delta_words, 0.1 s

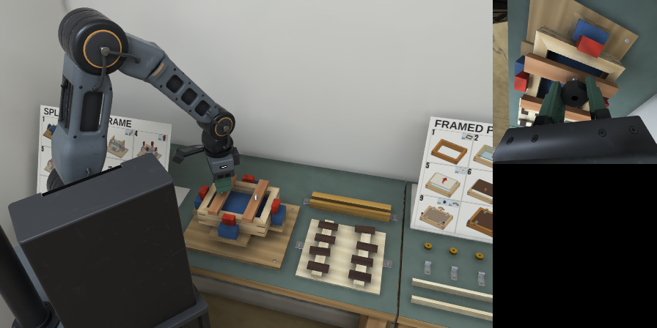R -95 729 865, 0 100 0, -26 0 96, 33. Base. Camera 882, -3 61 79, 100 4 0

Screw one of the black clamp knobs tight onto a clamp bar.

R down 11 near 1 cw 1 close 32 B500500500
